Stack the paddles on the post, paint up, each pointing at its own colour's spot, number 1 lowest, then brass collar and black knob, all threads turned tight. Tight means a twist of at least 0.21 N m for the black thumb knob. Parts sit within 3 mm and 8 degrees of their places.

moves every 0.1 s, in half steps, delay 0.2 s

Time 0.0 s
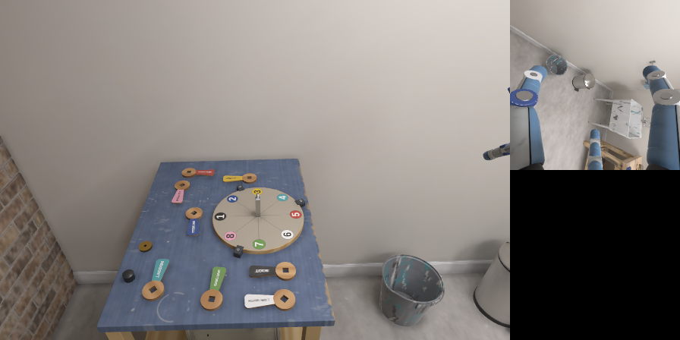C535 R627575375540558571589456485142t500418647i571541647m429541647e577568260

hold
Rt500506500i495497500m505497500
R500498500t500512500i490494500m510494500
Ri490494500m510494500
R500498500t500509499i491495499m509495499
Rt500506500i491495500m509495500
Rt500505500i490495500m510495500
Rt500506500i490494500m510494500
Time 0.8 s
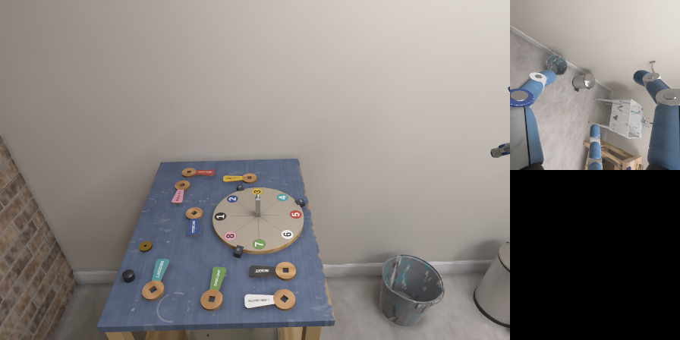C535 R627574375540558571589456485119t500432647i558534647m442534647e577568260

Rt500507500i490494500m510494500
Rt500508500i490494500m510494500e489504506
Rt500508500i490494500m510494500e483506510
Rt500508500i496498500m504498500
Rt500508500i496498500m504498500
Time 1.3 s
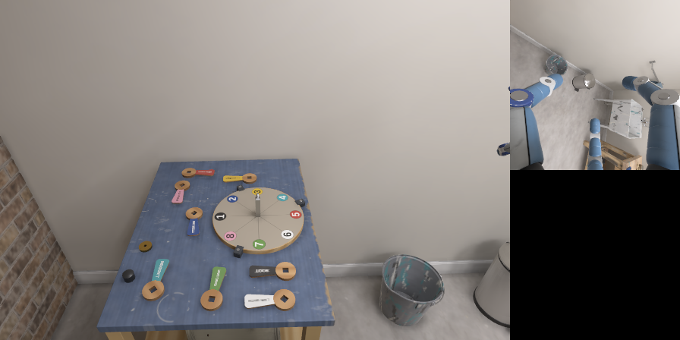C535 R627574375540558571589456485090t500442647i544525647m456525647e576569260

Rt500509500
Rt500499500
Rt500507499i487492497m513492497
Rt500502500i499499500m501499500
Rt500507499i493496499m507496499 B501499501
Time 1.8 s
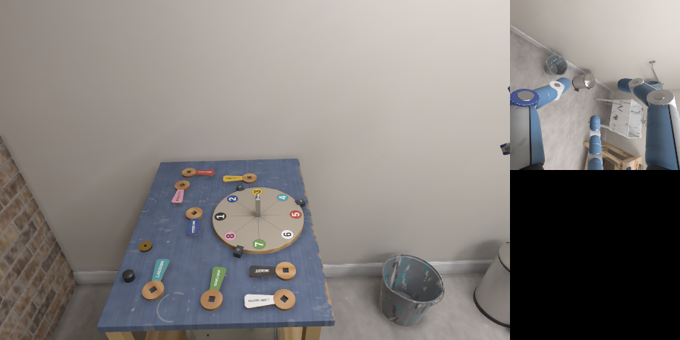C535 R627574375540558571589456486077t500451647i539523647m461523647e575569261

Rt500502500i506503501m494503501 B504496504
B509492509
B514488514
B519484518
B524480523
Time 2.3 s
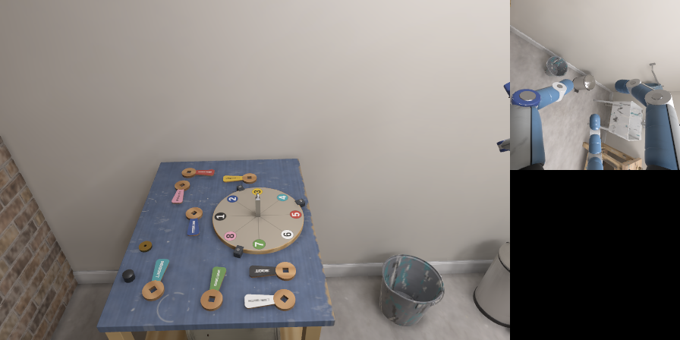C535 R626574379539558572589456487070t500456646i537521646m463521646e576569263

B528477527
B532474531
B536470535
B540467538
B543465541
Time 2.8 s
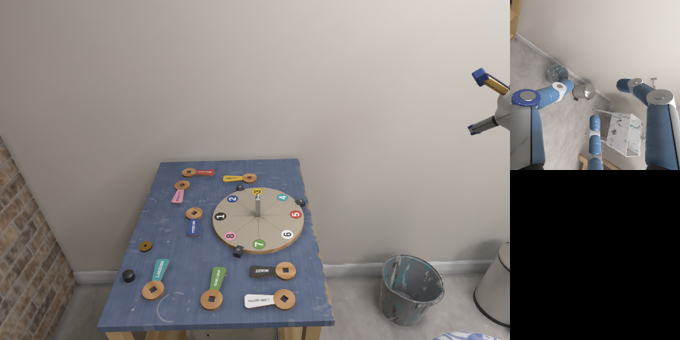C535 R620574397531558575590456496072t500456646i538522647m462522647e582569276

B546463544
B549461547
B551459548
B551459548
B552459549
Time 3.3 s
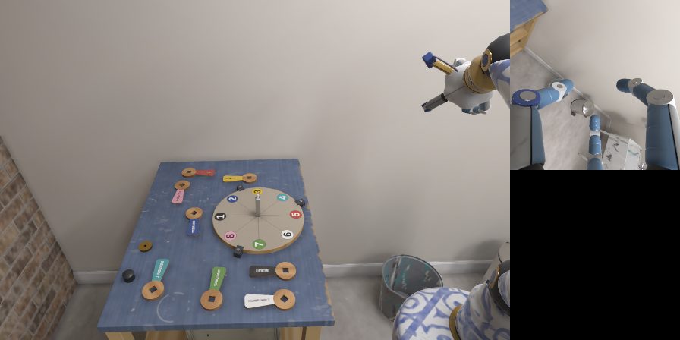C535 R607575427518558579589456511072t500456646i538522647m462522647e589569300

B553457551
B553457550
B552458549
B552459549
B551460548
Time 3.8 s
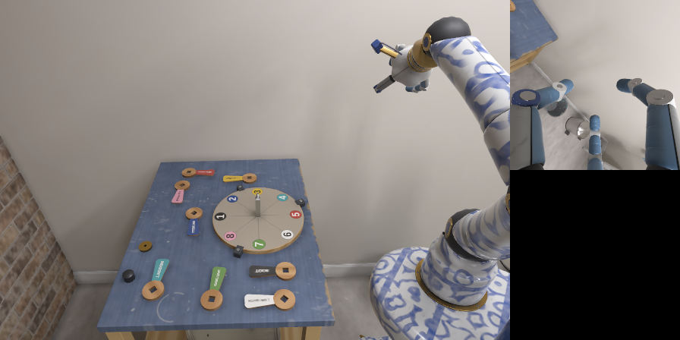C535 R586574457503558581586456528072t500456646i538522647m462522647e593569329

B548461546
B544464542
B542466540
B539468538
B536471534
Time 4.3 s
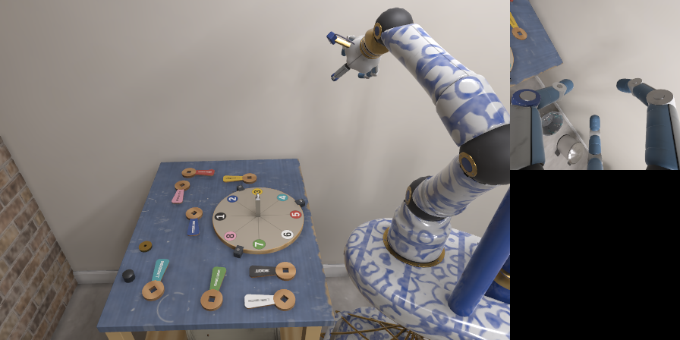C535 R562574481489558581579456542072t500456646i538522647m462522647e591569356

B532474530
B527477526
B522482521
B518485518
B513489513
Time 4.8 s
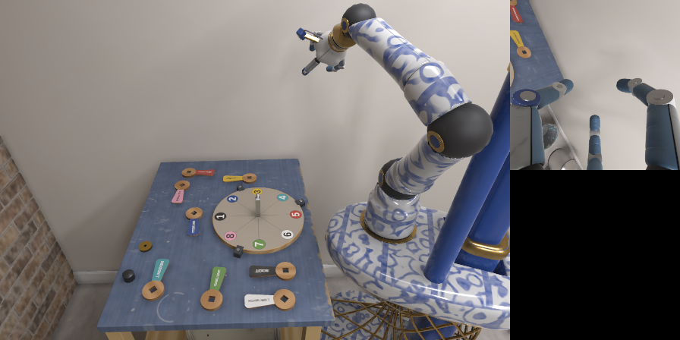C535 R544575494480558579574456551072t500456646i538522647m462522647e587569375

B508493508
hold
hold
hold
hold
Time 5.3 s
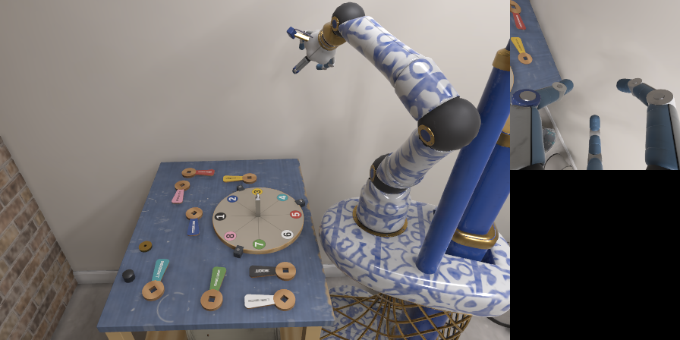C535 R538574498477558578572456554072t500456646i538522647m462522647e585569381

hold
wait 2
R498502501499498498500
R493506498497494497500
R487514494493490494500e498494507
R479520491489482489500e495494510
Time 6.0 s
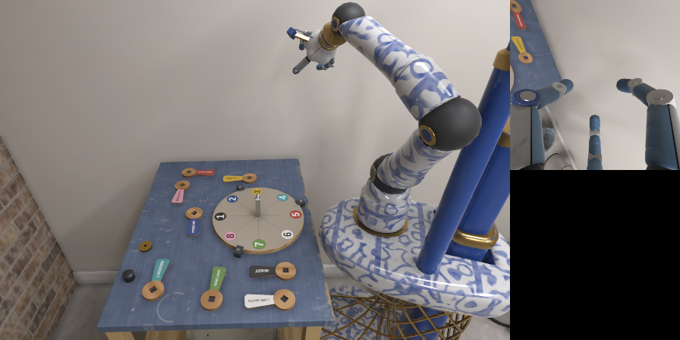C535 R538575497477559577571456555072t500456646i538522647m462522647e585569381

R471526485486474486500e497488516
R465530481486468484500e501484519
R458536473482460481500e501482525
R451538465480452480500e501480532
R445538456479442482500e501478536
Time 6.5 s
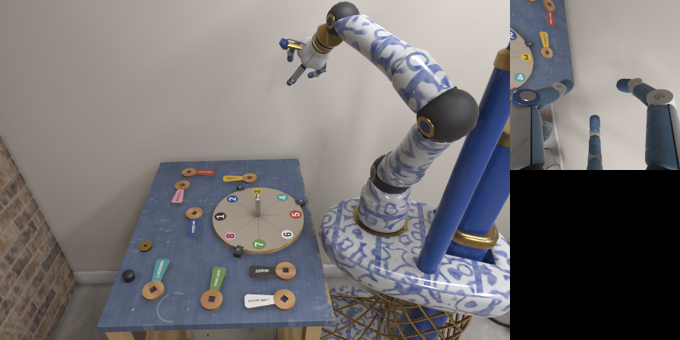C535 R530582493469570564550455574072t500456646i538522647m462522647e585566384

R441534445479432484500e501476538
R440528437479424489500e502474544
R444522431481424494500e511474547
R461522442485444499500e534476545
R478530453489464498500e552476547
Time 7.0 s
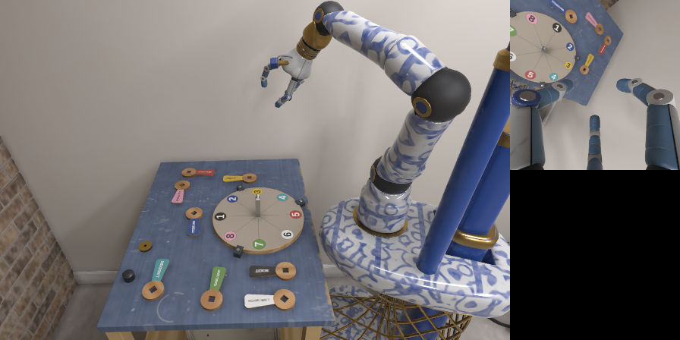C535 R514592477453585526491467594072t500456646i538522647m462522647e584561394

R484540457490472495500e553476551
R481546454491472493500e547478557
R479552450494472489500e538482561
R479558444496470489500e526484563
R478564440495468487500e513486563
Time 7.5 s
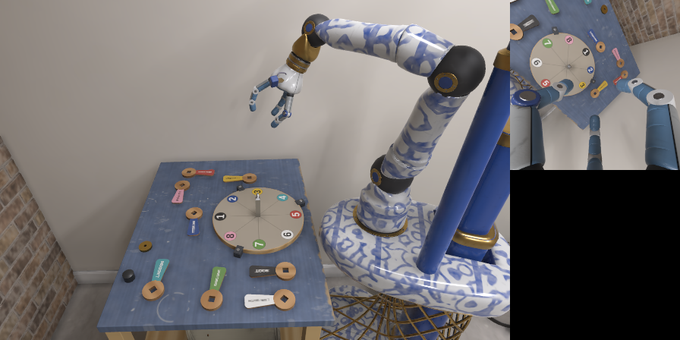C535 R507602463453588501458477588072t500456646i538522647m462522647e596554407

R480568435497466486500e500488564
R482572428499466485500e490490559
R486574422503466484500e479492553
R490572422503466486500e472496545
R497572422503464486500e465498537
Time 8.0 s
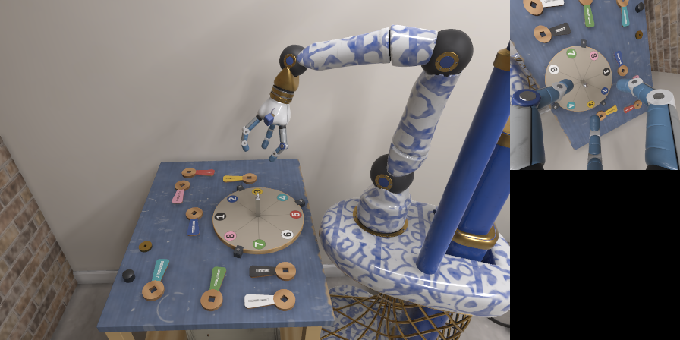C535 R502622445468594487431486571072t500456646i538522647m462522647e598551424

R501570423506464487500e459498526
R506568425508466488500e459500515
R511566427508466488500
R517562430509466490500
R521558435510468492500
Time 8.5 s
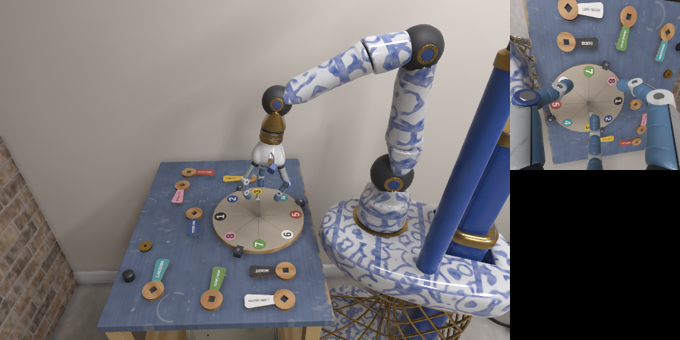C535 R502642423485598486410493543072t500456646i538522647m462522647e588550433

R523554440510470492500
R523550447508472493500e467506480
R523544453509474495500
R524540457509476497500
R522534466507480497500
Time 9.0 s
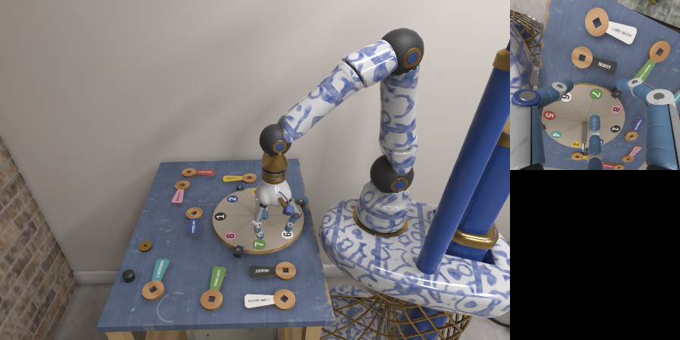C535 R508657407497600493401498516072t500456646i538522647m462522647e577551431

R519528471506482498500e486504480
R517522477504486499500e492504479
R512514485504490499500
R507508491502494499500
hold
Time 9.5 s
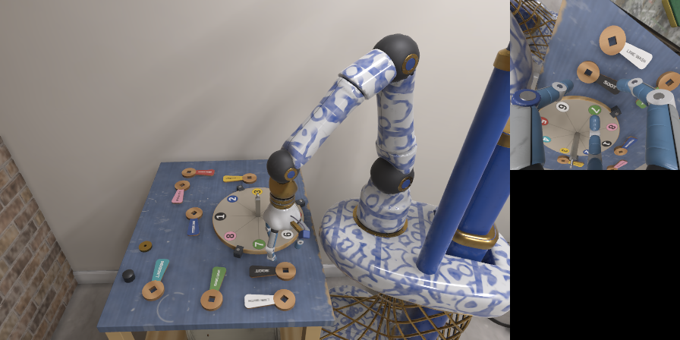C535 R513665399500600499400500498072t500456646i538522647m462522647e573553425

hold
hold
R503522503
R508548505
R511568507
